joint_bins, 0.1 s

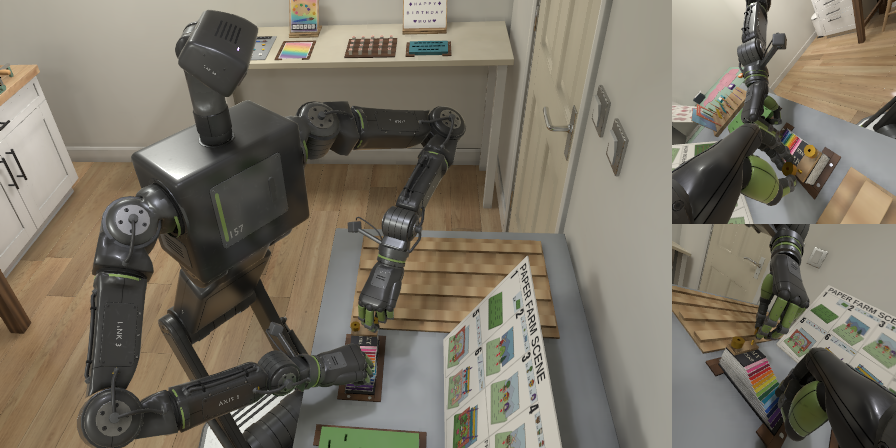R joints 50 41 -94 113 36 -18 27, 330 32 42, -2 40 -92, 41 84 36, 0, tips 21 44 80, 17 48 125, 6 44 74, -10 40 66, -22 38 60. L joints 57 66 -88 135 61 -43 -3, 288 131 88, 0 1 -100, -28 96 0, 13, tips 15 -31 124, 24 -60 126, 6 -58 125, -10 -43 56, -22 -42 51. Torso joints 470. Base. Camera 914 -488 1069, -59 51 -63, 69 72 -7

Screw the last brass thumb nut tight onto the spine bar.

128 128 128 128 128 128 128 0 128 128 128 128 128 128 128 128 128 128 128 128 128 128 128 127 128 128 128 126 128 129 0 128 128 128 128 128 128 128 128 128 128 128 128 128 128 128 128 128 128 128
